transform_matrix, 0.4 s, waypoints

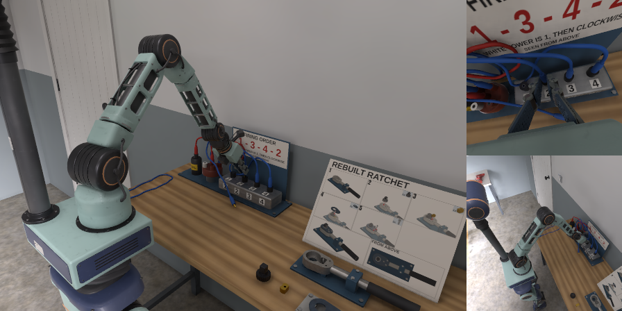R 668 47 124, 65 2 -76, 3 -100 0, 14. Base. Camera -338 -742 737, 70 59 -40, 65 -76 1
matrix: 0.763 0.031 0.646 0.668 0.025 -1.000 0.019 0.047 0.646 0.001 -0.763 0.124; gripper: 0.014
base: 0.000 0.000 0.000

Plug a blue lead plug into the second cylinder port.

matrix: 0.763 0.026 0.645 0.672 0.023 -1.000 0.014 0.048 0.646 0.004 -0.764 0.123; gripper: 0.000
